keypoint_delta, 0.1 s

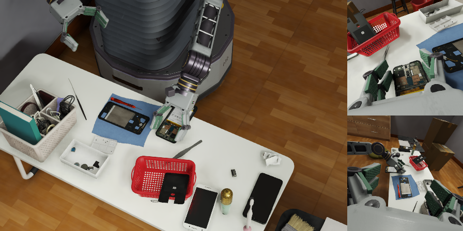R -294 1295 1216, 65 47 -60, -70 6 -72, 112. L -71 1530 1020, -41 62 -66, -86 -2 52, 78. Camera 1558, -3 82 58, 100 3 0

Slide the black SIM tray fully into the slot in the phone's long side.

R500500500 L499499500510500496488502509
